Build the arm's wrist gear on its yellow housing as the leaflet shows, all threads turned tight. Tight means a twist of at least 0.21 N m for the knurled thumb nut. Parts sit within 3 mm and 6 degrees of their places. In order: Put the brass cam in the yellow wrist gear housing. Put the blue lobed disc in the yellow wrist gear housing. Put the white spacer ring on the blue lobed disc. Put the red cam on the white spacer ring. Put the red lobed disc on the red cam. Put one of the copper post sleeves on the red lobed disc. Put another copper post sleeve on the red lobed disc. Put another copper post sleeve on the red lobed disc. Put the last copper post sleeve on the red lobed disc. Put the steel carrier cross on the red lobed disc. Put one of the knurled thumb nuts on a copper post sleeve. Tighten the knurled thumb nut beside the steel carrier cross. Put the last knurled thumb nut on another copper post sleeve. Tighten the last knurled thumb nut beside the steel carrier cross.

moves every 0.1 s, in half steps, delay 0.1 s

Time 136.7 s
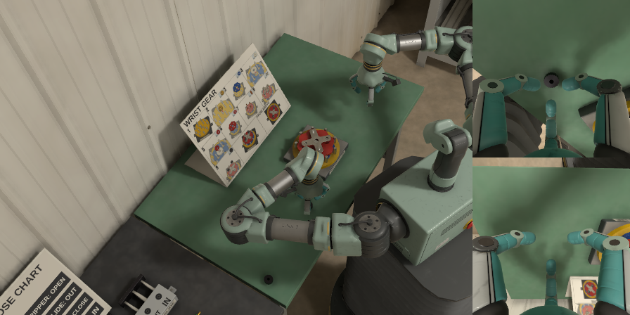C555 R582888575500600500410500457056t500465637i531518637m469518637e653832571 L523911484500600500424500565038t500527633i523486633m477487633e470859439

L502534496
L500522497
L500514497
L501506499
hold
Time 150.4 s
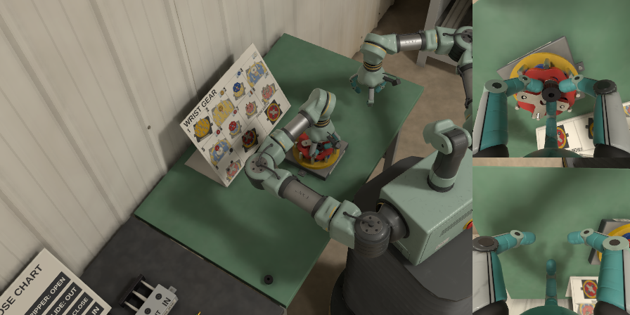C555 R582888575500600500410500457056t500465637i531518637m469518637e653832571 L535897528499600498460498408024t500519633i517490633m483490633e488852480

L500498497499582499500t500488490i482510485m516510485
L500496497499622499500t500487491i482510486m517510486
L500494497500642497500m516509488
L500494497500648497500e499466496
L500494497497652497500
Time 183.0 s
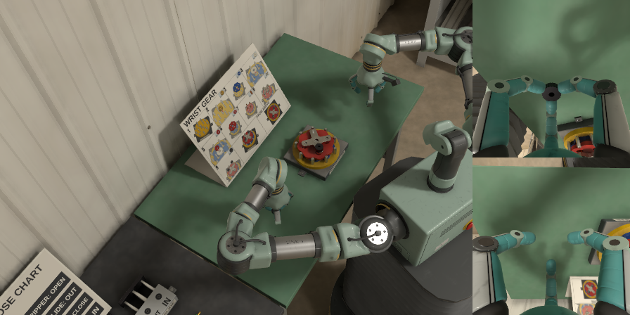C555 R582888575500600500410500457056t500465637i531518637m469518637e653832571 L497899477500600499405500532023t500520631i517491631m483491631e469833414

L551470624503406500500
L552470623501406499500
L555470623501406499500
L556470624501408499500
L561472626500408500500
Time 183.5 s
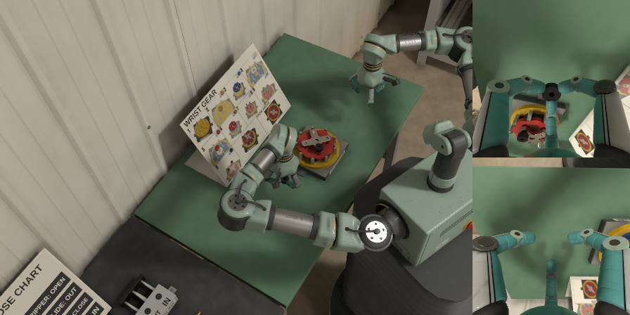C555 R582888575500600500410500457056t500465637i531518637m469518637e653832571 L506894502500600500405500469023t500520631i517491631m483491631e472829441

L566472629500408500500
L572474632500408500500
L577474632503412500500
L582478631503416500500
L583486627503426500500
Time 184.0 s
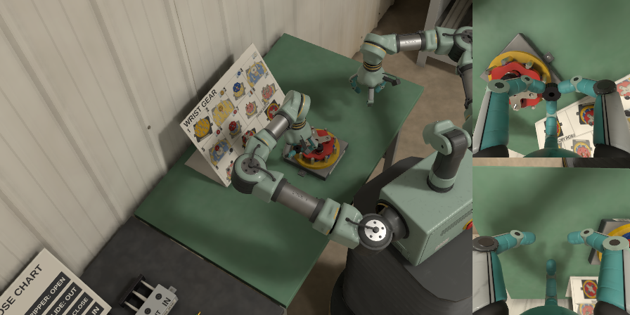C555 R582888575500600500410500457056t500465637i531518637m469518637e653832571 L520889529500600499439500421023t500520631i517491631m483491631e483828468

L582496617501436501500
L568510592500450500500
L551520562503464500500
L530520533
L513512515503490500500t500496498i494504496m504503498
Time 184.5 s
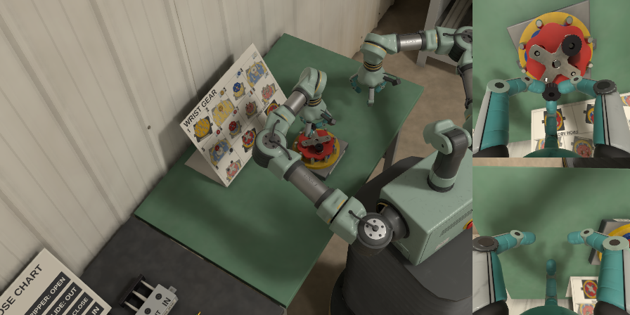C555 R582888575500600500410500457056t500465637i531518637m469518637e653832571 L532891546500600500469500405023t500520631i517491631m483491631e496831485

Lt500497498i495504496m503503498
hold
hold
L500498497
hold
hold
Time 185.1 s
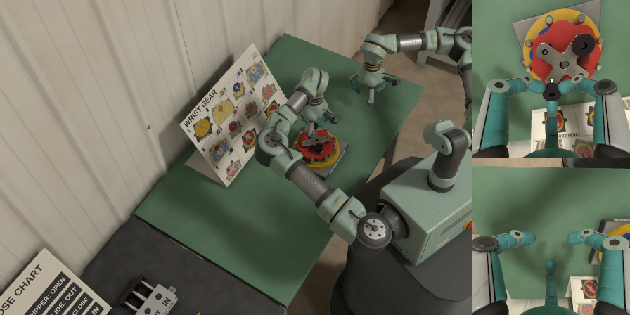C555 R582888575500600500410500457056t500465637i531518637m469518637e653832571 L532892547500600500470500405023t500521631i517492630m483492631e497832486

L499498496
L497498494
hold
L497498494
hold
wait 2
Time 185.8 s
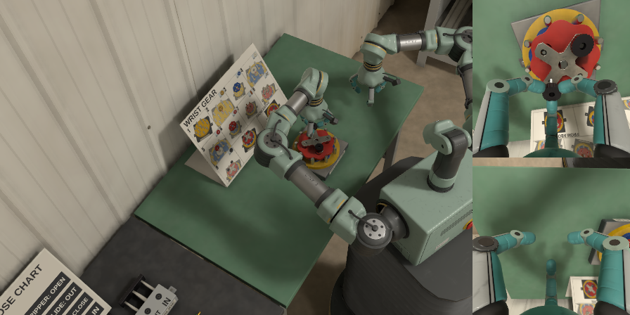C555 R582888575500600500410500457056t500465637i531518637m469518637e653832571 L532892547500600500470500405023t500521631i517492630m483492631e496832486

L500508497499510501500
L501518499497520503500
L501522499497520503500
L501518499
L500512497499506501500
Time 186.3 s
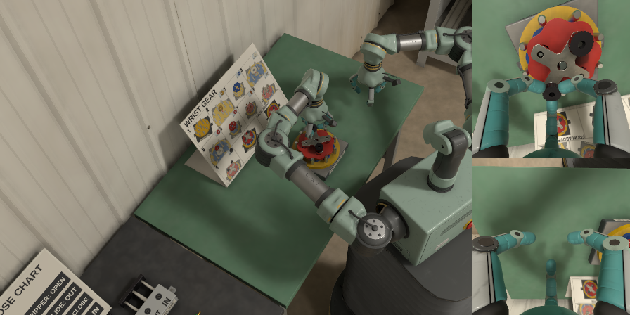C555 R582888575500600500410500457056t500465637i531518637m469518637e653832571 L532895547499600499462498408023t500521631i517492630m483492631e497833487

hold
hold
Lt500496497i495504497
Lt500496498m503502499
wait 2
L500500497500542500500t500493496i492506494m508505495
L500500497500584500500t500492495i490507493m510506494
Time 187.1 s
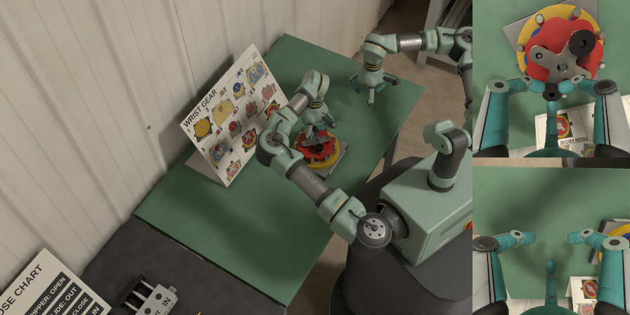C555 R582888575500600500410500457056t500465637i531518637m469518637e653832571 L532896547498600498460498408023t500520631i517492630m483491631e497833487

L500498497500620500500t500489495i488509493m512507494
L500498497500634500500
L501498499500638500500i486509492m512507493
L501500499500640500500t500487492i484510489m514508490
L501500499500640500500t500486491i482511487m516509488
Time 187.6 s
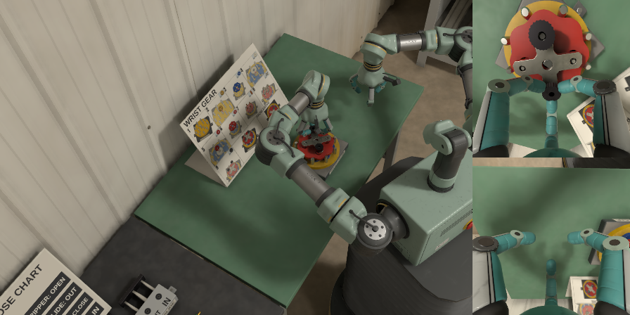C555 R582888575500600500410500457056t500465637i531518637m469518637e653832571 L532896547498600500407498463022t500520631i517492631m484492632e498830487

L501500499500642500500t500485491i481511486m517510488
L501500499501642499500
L501500499501642499500m516510488
L503500497501642499500
L503500497500642500500
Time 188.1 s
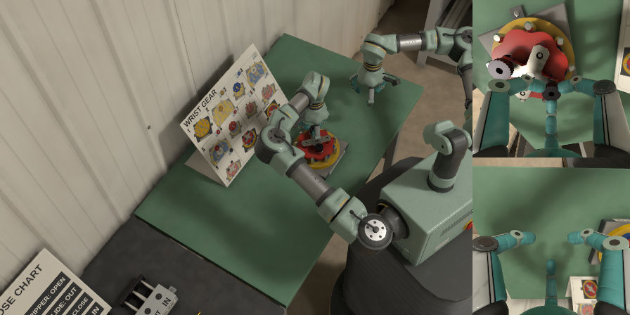C555 R582888575500600500410500457056t500465637i531518637m469518637e653832571 L532896547499600501416498554022t500520631i518492631m484492632e498827486

L503500497500642500500
L503500497500640500500
L503500497501640499500
L503500497501640499500
L503500497501642499500
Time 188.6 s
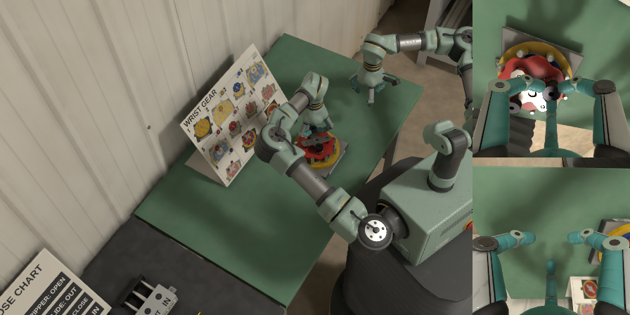C555 R582888575500600500410500457056t500465637i531518637m469518637e653832571 L532896547500600502495498600022t500519631i518492631m485491632e498825485

L503500497500642500500
L503500497500642500500
L503500497500642500500
L503502497499642499500
L502502496499642499500
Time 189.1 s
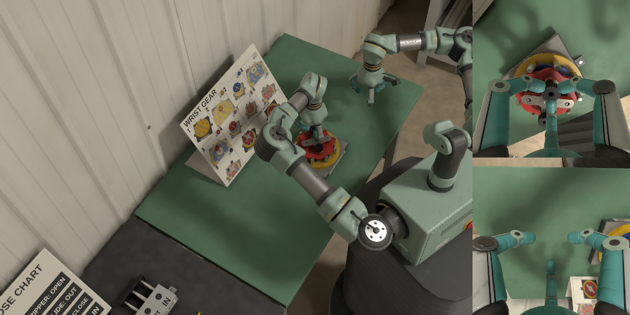C555 R582888575500600500410500457056t500465637i531518637m469518637e653832571 L532896547502600501578498562022t500519631i518492631m484491632e499823485

L502502496499642499500
L502502496499642499500
L502502496500640500500
L502502496500640500500
L502502496499642501500
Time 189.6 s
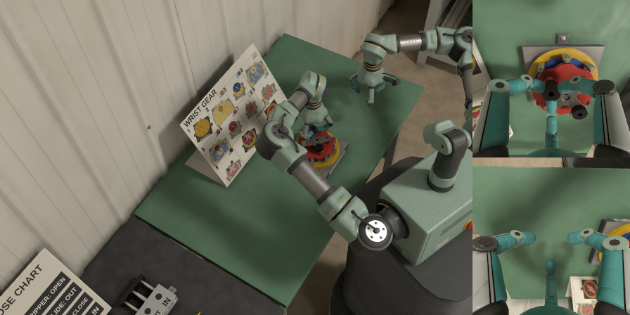C555 R582888575500600500410500457056t500465637i531518637m469518637e653832571 L532896547502600499596498473022t500519631i518492631m484491632e500822486

L502502496499642501500
L502502496499642501500
L500502497499634501500
L502502496499598501500
L502502496500558500500
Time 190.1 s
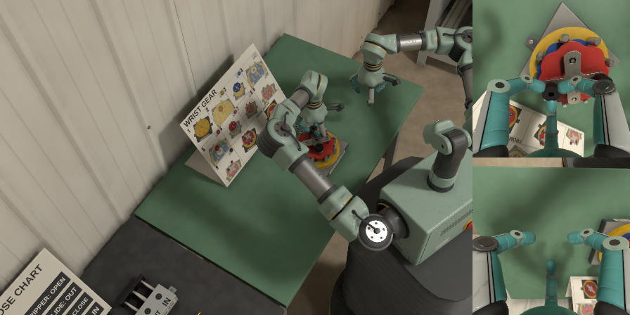C555 R582888575500600500410500457056t500465637i531518637m469518637e653832571 L532897547500600498535498406022t500519631i518492631m484491632e501821486

hold
hold
hold
hold
L500498497
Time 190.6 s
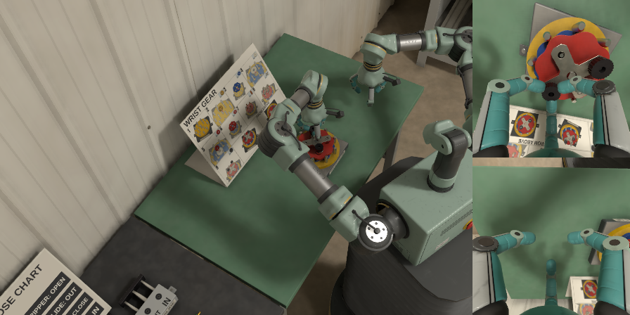C555 R582888575500600500410500457056t500465637i531518637m469518637e653832571 L532897547500600498518498402022t500519631i517492631m484492632e501821486

hold
hold
hold
L500498497500500500500
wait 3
Li481511486m515510488
L500500497500496500500t500493496i490506494m508505495
L502502496501494501500t500501500i499500500m501500500
L502502496501492501500t500502500i501499500m499499500
L504502496503484500500t500503500i503498500m498499500
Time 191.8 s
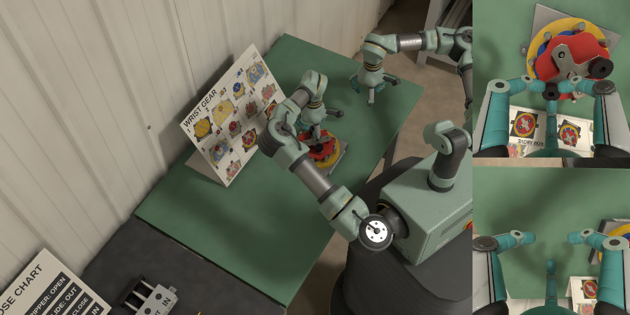C555 R582888575500600500410500457056t500465637i531518637m469518637e653832571 L532897547500600498520498402024t500520631i518491632m483491632e501821486

L503502497503450500500t500503500i503498500m497499500
L502500496503408500500
L500498497503376500500i501500500
L500496497503360500500
L500496497500354500500
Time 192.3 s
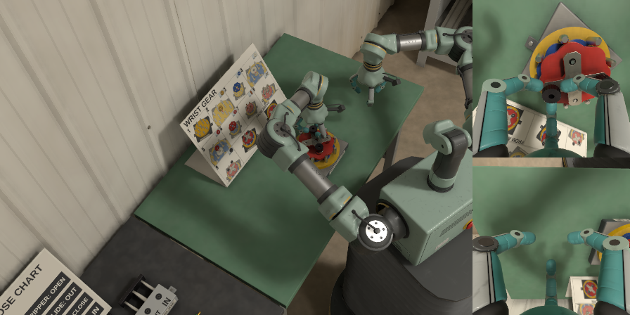C555 R582888575500600500410500457056t500465637i531518637m469518637e653832571 L532897547500600500563500423031t500524631i521490632m480489633e500822486

L500496497500352500500
L500498497500350500500
L500498497500350500500
L500498497500350500500i500499501m499499500
L500498497500350500500
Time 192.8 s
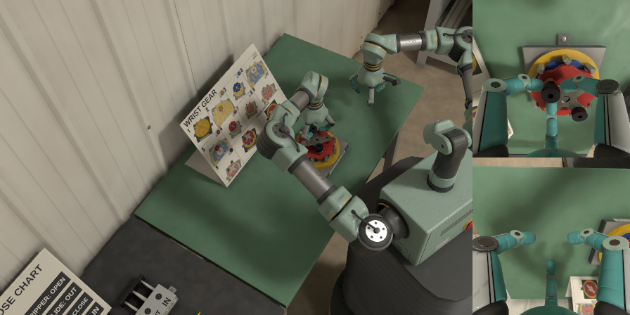C555 R582888575500600500410500457056t500465637i531518637m469518637e653832571 L532897547500600500599500511031t500524632i521490632m480489632e500823486

L499498496501350501500t500500501
L499498496501350501500i500499500
L499496496500350500500
L502496496500350500500t500501500
L500498497500350500500
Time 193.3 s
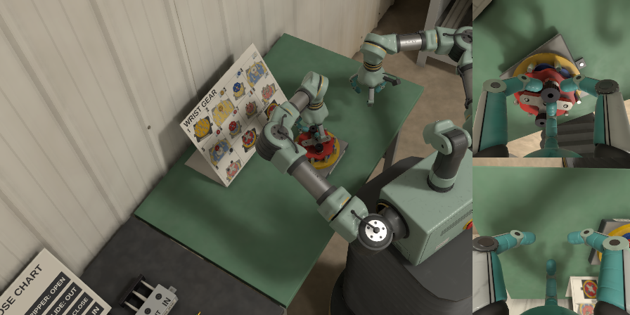C555 R582888575500600500410500457056t500465637i531518637m469518637e653832571 L532897547500600500543500590032t500524632i521488632m479488633e499825486

L500498497500350500500
L500498497500350500500
L500498497500352500500
L500498497500352500500
L500498497500350500500
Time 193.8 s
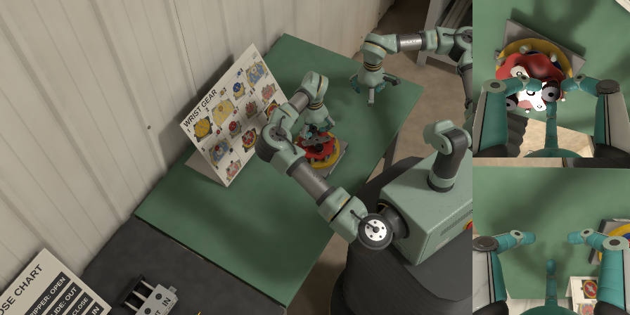C555 R582888575500600500410500457056t500465637i531518637m469518637e653832571 L532897547500600500447500585033t500525632i521488632m479488633e498827486

L500496497500350500500
L500498497500350500500
L500498497500350500500
L499498496500350500500
L499498496500350500500
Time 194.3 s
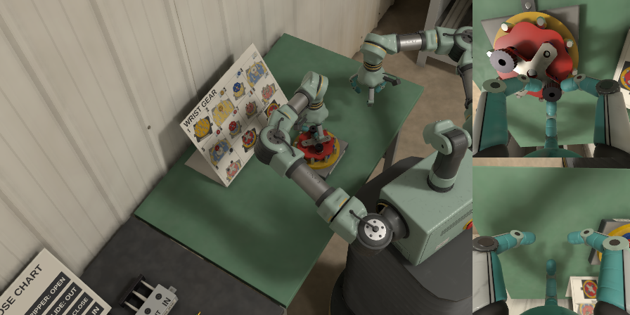C555 R582888575500600500410500457056t500465637i531518637m469518637e653832571 L532897547500600500400500501033t500525632i521488632m479488633e497830486

L500498497500350500500
L500498497500352500500
L500498497500358500500t500496500i496502500m504502500
L500496497500396500500t500488500i490505500m510505500
L500498497500446500500t500496498i495503497m505503497
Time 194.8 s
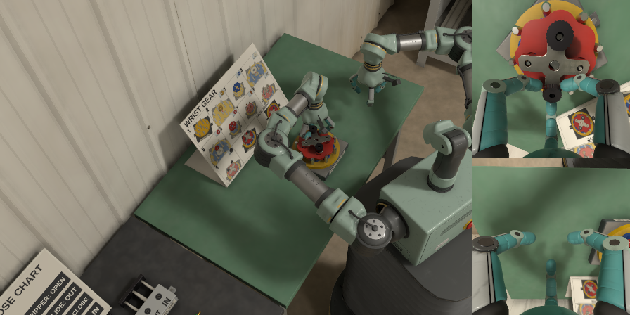C555 R582888575500600500410500457056t500465637i531518637m469518637e653832571 L532897547500600500444500417029t500523632i519489633m481489633e496833486

L500498497500520500500t500493495i489506492m511507492
L500498497500582500500t500487490i483510485m518511484
L502496496500624500500t500486491i483510486m518511485
L502494496500644500500
L500494497500650500500i485510488
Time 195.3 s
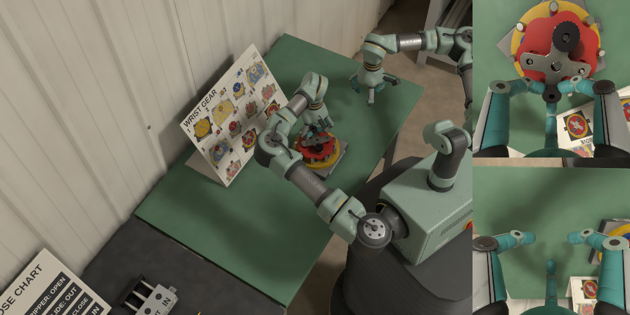C555 R582888575500600500410500457056t500465637i531518637m469518637e653832571 L532898547500600500423500436021t500519631i515491631m483491631e497832486

L500494497501654499500m518509487
L500494497501654499500
L501494499501654499500
L501494499501654501500
L501494499501654501500
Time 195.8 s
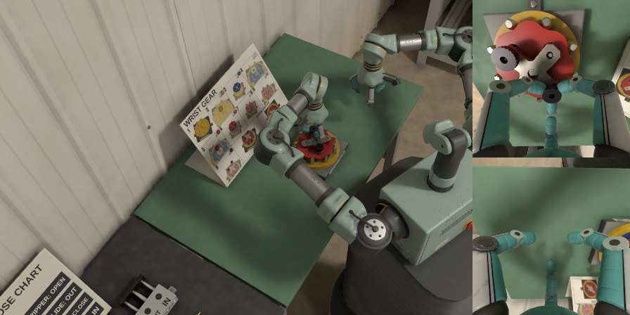C555 R582888575500600500410500457056t500465637i531518637m469518637e653832571 L532898547500600500405501532021t500519631i515491631m484491631e498828486

L501494499500656500500
L501494499500656500500
L501494499500654500500
L503494497500654500500
L503494497500654500500
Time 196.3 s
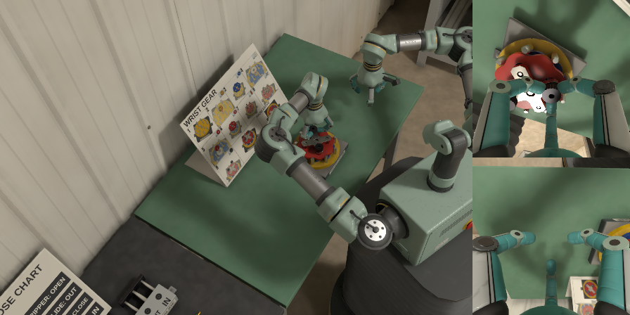C555 R582888575500600500410500457056t500465637i531518637m469518637e653832571 L532898547500600500480500598021t500519631i516491631m484491631e499825486

L503494497500654500500
L503494497500656500500
L503494497500656500500
L503494497500656500500
L503494497500654500500
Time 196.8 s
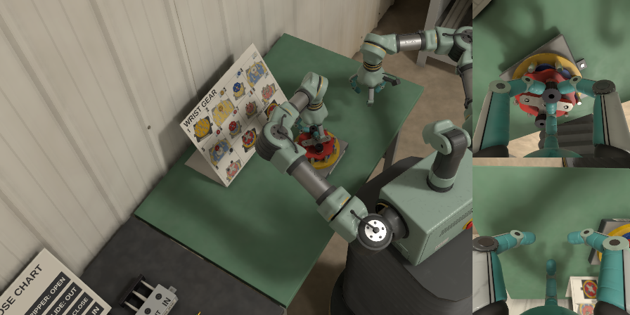C555 R582888575500600500410500457056t500465637i531518637m469518637e653832571 L532898547500600500574500567021t500519631i516491631m484491631e499823486

L503494497500654500500
L503494497500654500500
L503494497500654500500
L503494497500654500500
L503496497500654500500
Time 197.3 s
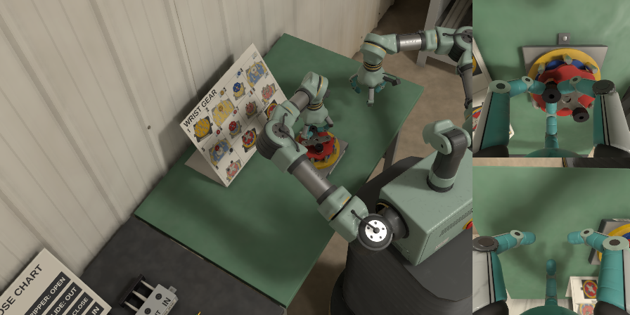C555 R582888575500600500410500457056t500465637i531518637m469518637e653832571 L532898547500600500595500470021t500519631i515491631m484491631e500822486

L502496496500656500500
L502494496500656500500
L502494496500648500500
L502494496500608500500
L502494496500564500500
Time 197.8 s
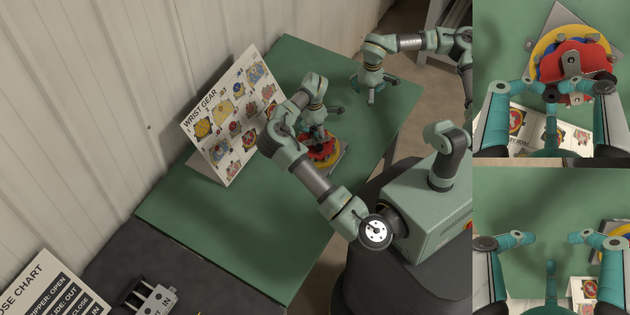C555 R582888575500600500410500457056t500465637i531518637m469518637e653832571 L532898547500600500525500403021t500519631i515491631m484491631e501821486

hold
hold
hold
hold
L502494496500496500500t500491494i489509492m514508490
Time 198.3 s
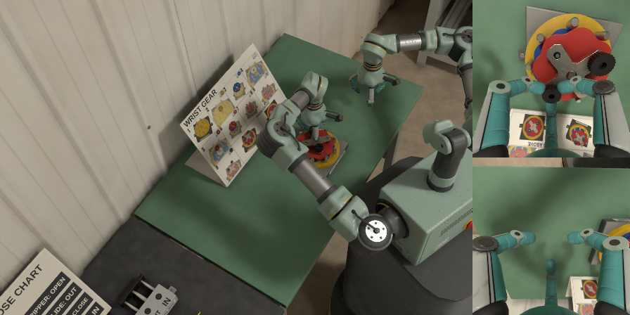C555 R582888575500600500410500457056t500465637i531518637m469518637e653832571 L532898547500600500505500400021t500519631i515491631m484491631e501821486

L502494496500486500500t500497498i496503497m505503497
L502496496500446500500t500501500i500499500m499500500
L502496496500404500500t500502500i501499500m499499500
L500496497500372500500t500503500i502499500m498499500
L500498497500356500500i502499499m499500499
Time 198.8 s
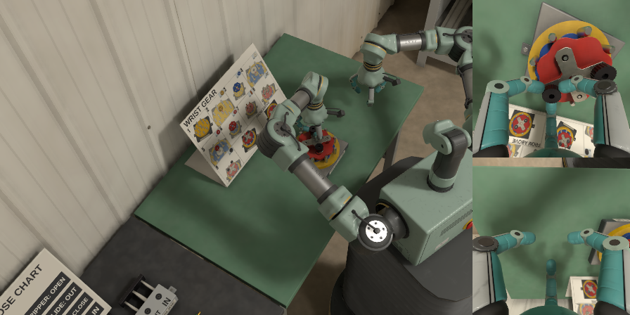C555 R582888575500600500410500457056t500465637i531518637m469518637e653832571 L532897547500600500544500410027t500522631i517489632m481488632e501821486

L499498496500350500500
L499498496501348501500
L499498496501348501500
L500498497500346500500
L500498497500346500500i501500501
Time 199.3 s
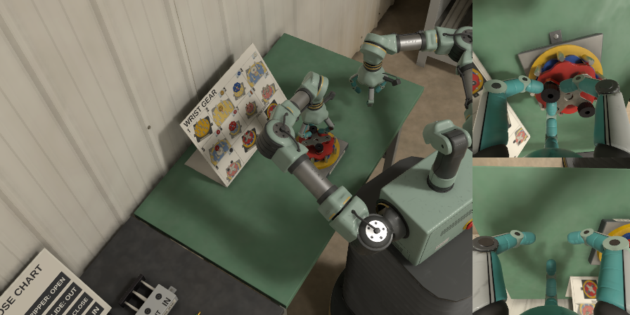C555 R582888575500600500410500457056t500465637i531518637m469518637e653832571 L532897547500600500599500489029t500523631i519489631m480489631e500822486

L500498497500346500500
L500498497500348500500
L500498497500348500500t500501500m499499500
L500498497500348500500
L500498497501346501500
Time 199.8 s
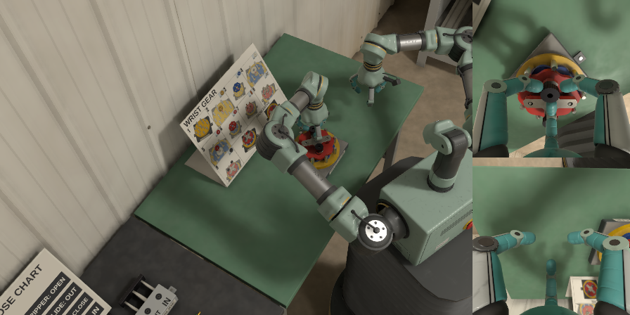C555 R582888575500600500410500457056t500465637i531518637m469518637e653832571 L532897547500600500560500580031t500524631i520489632m480488631e499824486

L500496497501346501500i500499500
L500496497500346500500
L499496496500348500500
L499498496500348500500
L499498496500346500500t500500501i501500501m500500501
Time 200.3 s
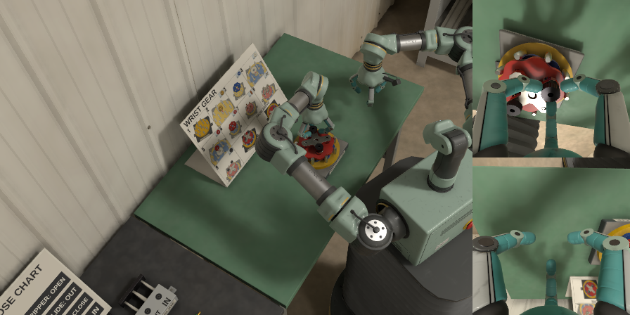C555 R582888575500600500410500457056t500465637i531518637m469518637e653832571 L532897547500600500463500593032t500524631i520488632m479488631e499826486

L500498497500346500500
L500498497500346500500
L500498497500348500500i501500500
L500498497500348500500
L500498497500348500500
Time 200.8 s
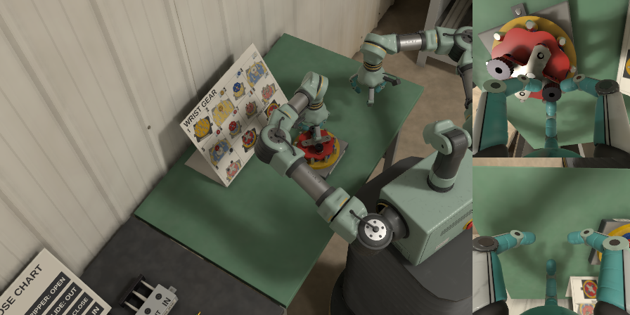C555 R582888575500600500410500457056t500465637i531518637m469518637e653832571 L532897547500600500401500516032t500524632i521488633m479488632e498828486

L500498497500346500500
L500498497500346500500
L500498497500346500500
L500498497500354500500t500496500i496502500m503502500
L500498497500394500500t500489500i490506500m509505500
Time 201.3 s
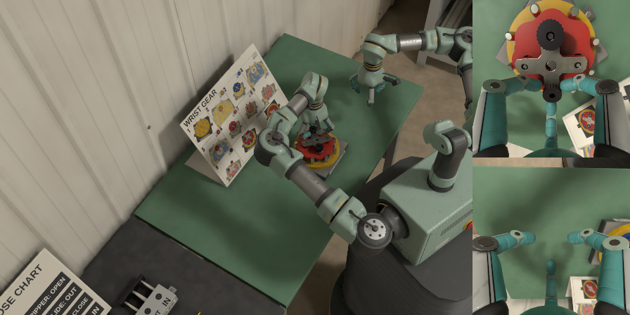C555 R582888575500600500410500457056t500465637i531518637m469518637e653832571 L532898547500600500435500424031t500523632i521488633m480488632e497832486

L500496497500446500500t500496498i495503497m505503497
L500498497500520500500t500493495i490506492m511506492
L502498496500582500500t500488490i484509485m517511485
L502496496501624501500t500487490i483509486m517511485
L502494496501644501500t500488492i484509488m516510487
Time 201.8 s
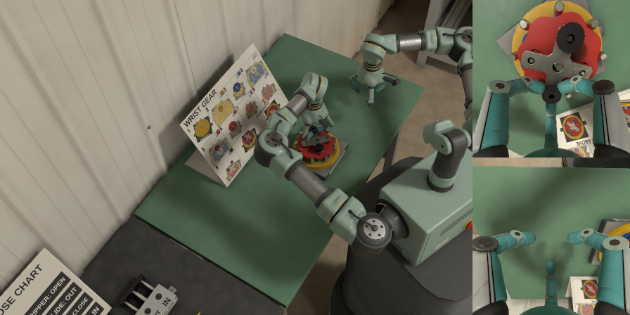C555 R582888575500600500410500457056t500465637i531518637m469518637e653832571 L532898547500600500428500430021t500519631i515491630m484491631e497832486

L502494496500650500500i485509489
L500494497500652500500
L501494499500652500500
L501494499500654500500
L501494499500654500500
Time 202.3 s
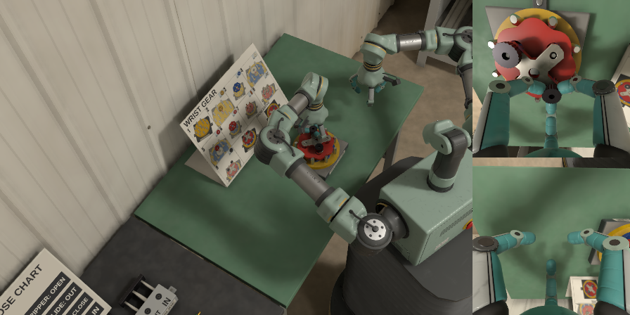C555 R582888575500600500410500457056t500465637i531518637m469518637e653832571 L532898547500600500403500524021t500519631i516491630m484491631e498828486

L501494499500654500500
L501494499500654500500
L501494499500654500500
L503494497500654500500
L503494497500654500500
